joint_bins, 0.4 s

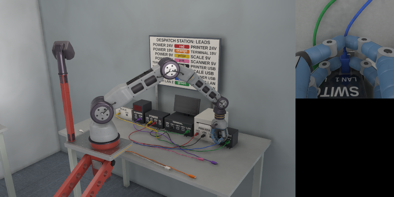R joints 48 57 76 0 48 -132, 727 -503 847, 0 0 -100, 10 100 0, 0, tips 19 -4 144, 18 6 144, -18 13 145, -18 -12 146. Torso joints 441. Base. Camera -838 -1025 1661, 79 52 -31, 54 -84 -4

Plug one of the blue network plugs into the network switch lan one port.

129 127 130 128 127 127 45 127 110 134 128 150 137 128 150 137 128 105 137 128 128 128 128
